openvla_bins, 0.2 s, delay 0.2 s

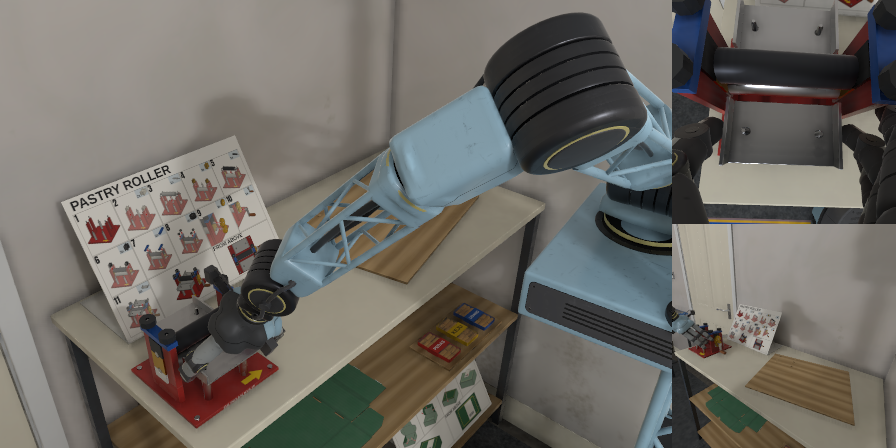R -193 216 1107, -40 51 76, 68 -40 62, 119, tips 0 -73 176, 30 98 175, 0 69 178, -30 95 176. Camera 1707, -1 -85 -52

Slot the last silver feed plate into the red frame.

133 117 116 128 128 128 206 128 127 128 128 135 124 128 130 128 128 135 124
